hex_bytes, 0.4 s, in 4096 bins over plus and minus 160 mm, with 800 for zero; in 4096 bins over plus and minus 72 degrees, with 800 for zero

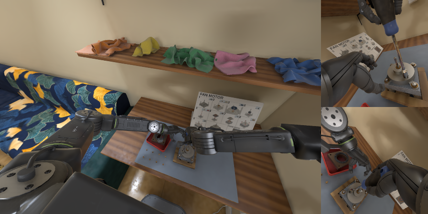R 138 500 260, 0 100 0, 6 0 100, 22, tips 13 21 104, 20 56 105, 5 55 105, -8 34 50, -18 33 45. L 113 614 328, 42 89 -19, -87 33 -36, 49, tips 13 -8 104, 20 -70 106, 5 -70 105, -8 -34 55, -18 -33 50. Base. Camera 753, 0 71 70, 100 0 0

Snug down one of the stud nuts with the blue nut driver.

87C7C479B800800800E768018177FE80080080080080080080180B7EA8008027F3800800800800800800629800800800800800800800800800800800800800800800800800800
